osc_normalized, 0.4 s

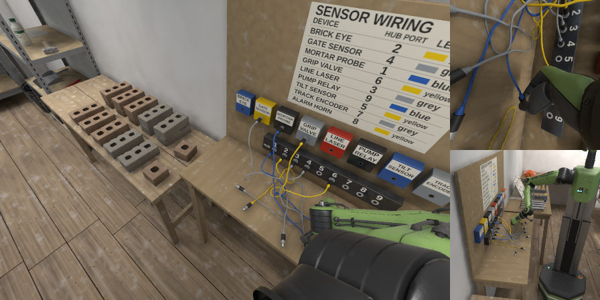R 164 -546 886, -51 -51 -69, 82 -54 -21, 3, tips 14 35 124, 15 60 126, 7 45 63, -10 43 55. Base. Head -34 46. Camera 117 -46 1574, 58 -39 -72, -56 -83 0

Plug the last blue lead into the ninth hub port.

[-0.002, 0.001, 0.250, 0.000, 0.000, 0.000, 1.00, 0.000, 0.000, 0.000, 0.000, 0.000, 0.000, 0.000, 0.000, 0.000, 0.000, 0.000, 0.000, 0.000, 0.000, 0.000, 0.000, 0.000]
